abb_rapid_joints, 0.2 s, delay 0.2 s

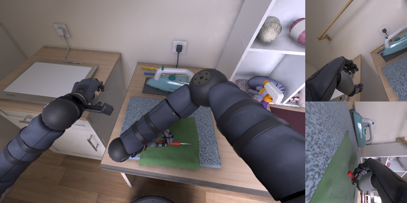R joints 83 -12 -127 96 68 -115 120, 383 -54 795, -10 -68 -72, 95 -29 14, 3, tips 16 41 123, 21 62 126, 4 54 124, -13 53 121, -27 55 109. L joints 20 43 -28 138 7 -82 48, 501 203 952, 43 1 -90, -90 0 -43, 39, tips 15 -20 124, 21 -74 125, 4 -74 125, -13 -75 122, -28 -77 110. Torso joints 661. Base. Head 0 50. Camera 127 0 1367, 64 0 -77, 0 -100 0
T_ROB_R: MoveAbsJ [83.2,-12.3,-127.4,95.8,68.1,-115.2,119.9], vmax, fine, tool0;
T_ROB_R: g_MoveTo 2.6;
T_ROB_R: Set_thumb [15.9,40.6,123.4];
T_ROB_R: Set_index [21.4,62.3,126.2];
T_ROB_R: Set_middle [4.2,54.1,123.6];
T_ROB_R: Set_ring [-12.5,53.1,121.5];
T_ROB_R: Set_little [-27.1,55.3,109.0];
T_ROB_L: MoveAbsJ [20.1,42.9,-28.4,138.5,7.2,-82.0,48.1], vmax, fine, tool0;
T_ROB_L: g_MoveTo 39.4;
T_ROB_L: Set_thumb [14.8,-19.8,124.3];
T_ROB_L: Set_index [21.1,-74.2,125.2];
T_ROB_L: Set_middle [3.6,-74.3,125.2];
T_ROB_L: Set_ring [-12.7,-75.0,121.7];
T_ROB_L: Set_little [-27.6,-77.0,109.5];
Set_torso [660.6];
Set_base [0.0,0.0,0.0];
Set_head [0.0,50.1];

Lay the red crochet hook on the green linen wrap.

T_ROB_R: MoveAbsJ [82.4,-12.6,-127.9,95.2,67.6,-114.8,119.9], vmax, fine, tool0;
T_ROB_R: g_MoveTo 0.0;
T_ROB_R: Set_thumb [19.7,54.5,117.3];
T_ROB_R: Set_index [20.1,45.4,120.1];
T_ROB_R: Set_middle [4.2,52.6,122.8];
T_ROB_R: Set_little [-27.2,55.3,109.1];
T_ROB_L: MoveAbsJ [20.2,42.9,-28.4,138.5,7.1,-82.0,48.1], vmax, fine, tool0;
T_ROB_L: g_MoveTo 39.7;
T_ROB_L: Set_thumb [15.0,-20.4,124.4];
T_ROB_L: Set_index [21.0,-74.2,125.2];
T_ROB_L: Set_ring [-12.7,-75.1,121.6];
T_ROB_L: Set_little [-27.7,-77.2,109.5];
Set_head [0.0,50.0];
